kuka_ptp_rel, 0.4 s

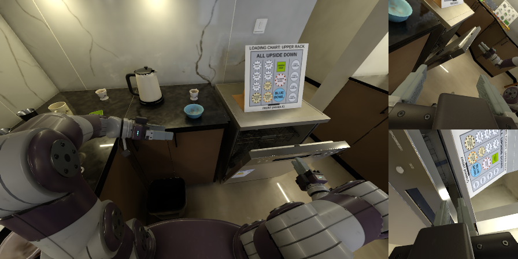R joints 73 2 76 77 -74 -80 -58, 374 -498 818, 100 -3 -5, 4 -14 99, 17. L joints 24 1 2 121 -113 -80 83, 394 115 998, 30 -86 -42, -79 -47 40, 94. Torso joints 478. Base. Head 0 43. Camera 23 -1 1359, 73 0 -68, 0 -100 0

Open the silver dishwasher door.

R: PTP_REL {A1 -21.30, A2 -5.05, A3 -25.36, A4 18.32, A5 -8.47, A6 33.84, A7 23.18}
R: GRIP(0.3)
L: PTP_REL {A1 0.03, A2 -2.12, A3 4.00, A4 -2.23, A5 -0.07, A6 -0.17, A7 0.32}
